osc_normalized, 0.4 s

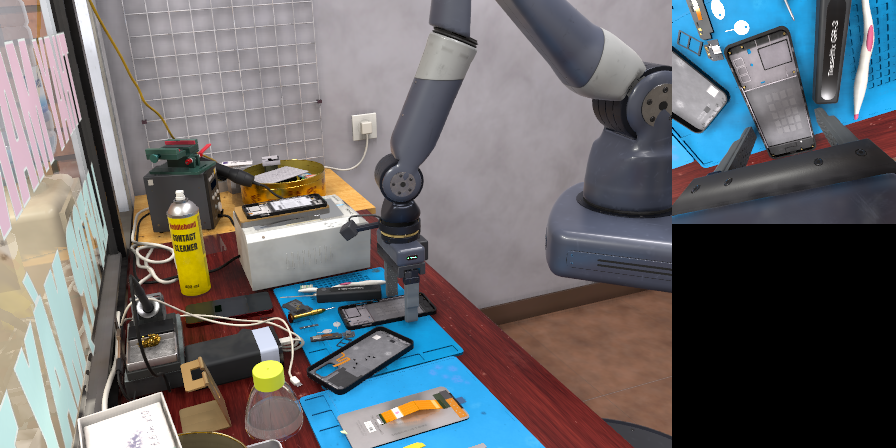R 390 220 20, 1 1 -100, 67 -74 0, 87. Camera 36 1056 517, 46 -81 -36, -88 -47 -7

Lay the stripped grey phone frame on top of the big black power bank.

[-0.001, 0.000, -0.014, 0.000, 0.000, 0.000, -0.58]
